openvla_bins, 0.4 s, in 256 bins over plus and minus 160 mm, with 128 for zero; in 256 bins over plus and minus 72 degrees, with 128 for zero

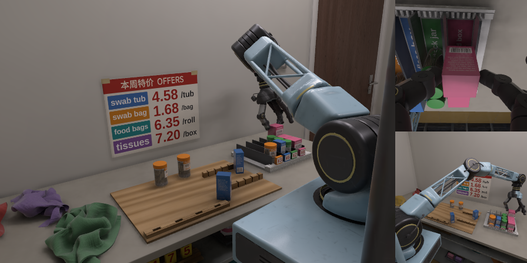R 360 -36 1388, 20 98 9, 83 -22 51, 46, tips 0 -36 176, 30 95 176, 0 33 178, -30 95 176. Camera 499, -4 -96 -28

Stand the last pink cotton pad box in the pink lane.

131 158 134 128 128 128 52 128 128 128 128 128 128 128 128 128 128 128 128
